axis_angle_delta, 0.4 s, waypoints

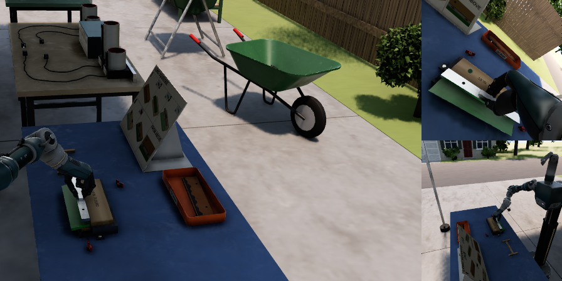R 454 -181 70, 3 1 -100, 100 2 3, 7, tips 16 35 124, 24 57 125, 5 57 125, -10 42 56, -22 42 51. Base. Camera 266 -1697 999, 34 84 -43, 94 -33 8

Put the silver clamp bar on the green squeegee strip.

position: 0.0 0.0 -1.0; gripper: 0.0; thumb: 0.3 2.6 -1.1; index: -0.3 -1.3 -0.6; middle: 0.0 -1.1 -0.6; ring: 0.0 0.0 0.0; little: 0.1 -0.1 0.1
base: 0.0 0.0 0.1
